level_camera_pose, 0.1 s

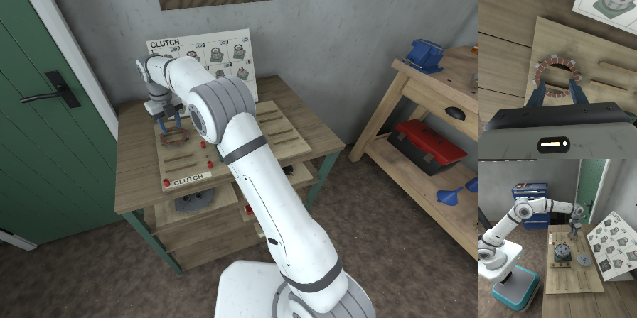R -249 506 592, 0 100 -1, 76 0 65, 48. Camera 569, 0 76 66, 100 0 0
R438626398500600499576500565048

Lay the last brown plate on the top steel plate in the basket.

R438627398500600500576500565048
